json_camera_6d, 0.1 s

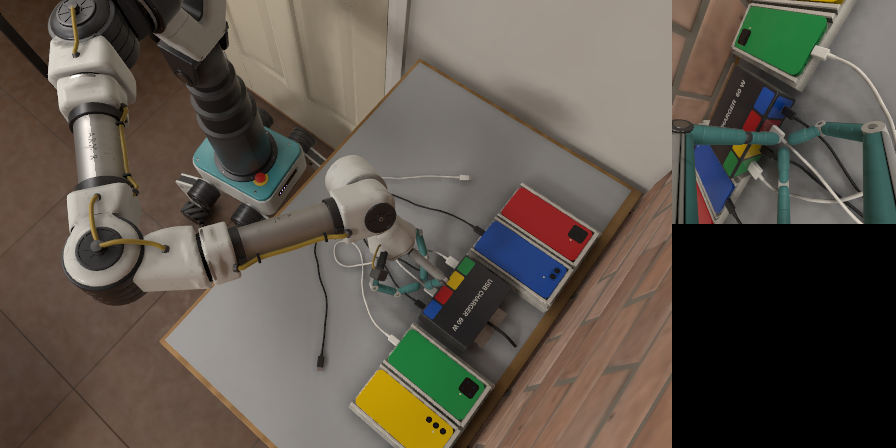R 173 125 958, 50 63 60, -59 -26 77, 13, tips 0 -14 167, 11 6 166, -11 6 167. Camera 955, -6 -36 -93
{"arm": {"position": [0.173, 0.125, 0.958], "rotation": [-0.641, 0.729, -0.240, -0.586, -0.263, 0.767], "gripper": 0.013, "thumb": [0.000, -0.014, 0.167], "index": [0.011, 0.006, 0.166], "middle": [-0.011, 0.006, 0.167]}}

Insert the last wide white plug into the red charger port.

{"arm": {"position": [0.168, 0.108, 0.947], "rotation": [-0.634, 0.734, -0.241, -0.590, -0.258, 0.765], "gripper": 0.025, "thumb": [0.000, -0.018, 0.168], "index": [0.017, 0.010, 0.167], "middle": [-0.016, 0.009, 0.167]}}
